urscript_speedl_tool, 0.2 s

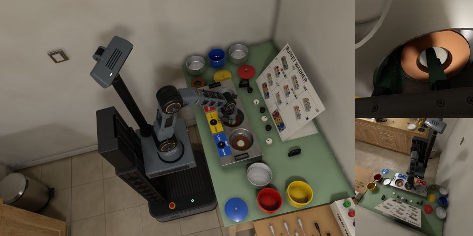R 48 1342 737, 0 100 0, 95 0 -30, 35. Base. Camera 2240, -15 86 49, 98 17 0

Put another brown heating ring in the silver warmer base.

speedl(in_tool([-0.001, -0.001, -0.059, 0.00, 0.00, 0.00]), a=5)
rq_move(159)
set_base([0.000, 0.000, 0.00])
